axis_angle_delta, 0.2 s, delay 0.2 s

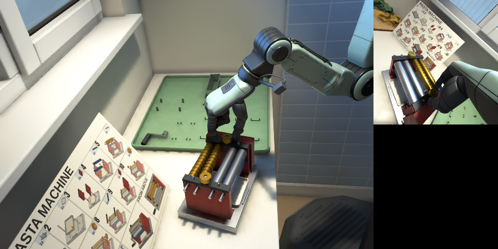R 196 475 154, 0 0 -100, 48 88 0, 13, tips 20 34 149, 21 78 150, 8 54 76, -14 52 68. Base. Camera -366 913 720, 70 -40 -59, -56 -82 -11

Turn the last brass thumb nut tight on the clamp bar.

position: -0.1 0.0 0.0; rotation: 0.08 0.02 1.00 0.8; gripper: 1.6; thumb: 0.2 -0.2 0.0; index: 0.0 0.2 0.0; middle: 0.0 -0.1 0.1; ring: 0.0 0.0 0.0
